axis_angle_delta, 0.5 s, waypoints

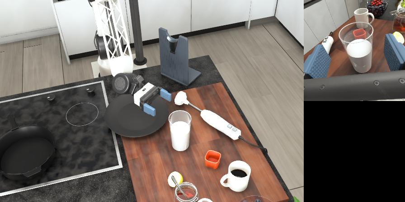R 812 117 222, 80 60 -7, 60 -80 0, 94. Camera 1868 -101 1283, -71 12 -69, 23 97 -7

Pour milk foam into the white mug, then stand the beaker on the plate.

position: 1.8 1.3 -5.7; rotation: -0.56 0.83 0.00 4.9
